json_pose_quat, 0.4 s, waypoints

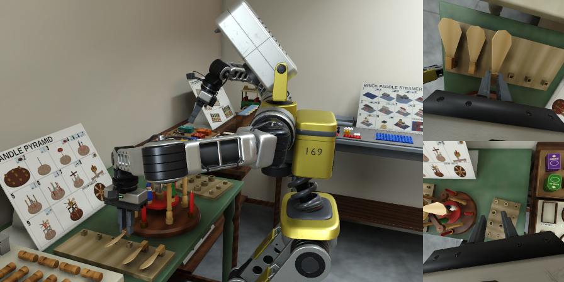R 366 -240 284, 47 7 -88, 15 -99 0, 33. L 427 245 76, 1 4 -100, 98 -18 0, 13. Base. Camera -2 1178 642, 19 -94 -29, -98 -21 2
{"right": {"position": [0.366, -0.240, 0.284], "rotation": [0.019, -0.967, -0.073, -0.245], "gripper": 0.033}, "left": {"position": [0.427, 0.245, 0.076], "rotation": [0.013, -0.769, -0.639, -0.015], "gripper": 0.013}, "base": [0.000, 0.000, 0.000]}

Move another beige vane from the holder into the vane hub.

{"left": {"position": [0.413, 0.229, 0.180], "rotation": [0.011, -0.735, -0.677, -0.015], "gripper": 0.000}}
